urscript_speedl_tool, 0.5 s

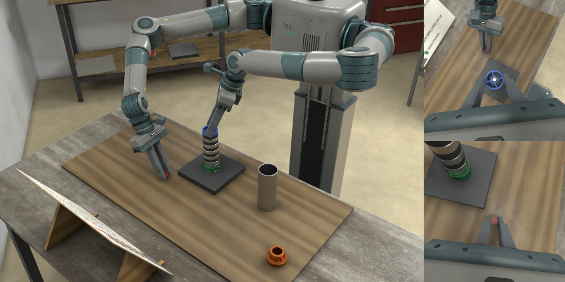R -198 983 1188, 31 92 -23, -58 0 -81, 18. L -34 811 1205, -39 92 4, 9 0 100, 51. Base. Camera 1913, -2 58 81, 100 4 0

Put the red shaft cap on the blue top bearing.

speedl(in_tool([0.030, -0.001, -0.073, 0.00, 0.00, 0.00]), a=5) # right
rq_move(236) # right
speedl(in_tool([0.000, 0.000, 0.001, 0.00, 0.00, 0.00]), a=5) # left
rq_move(173) # left
set_base([0.000, 0.000, 0.000])
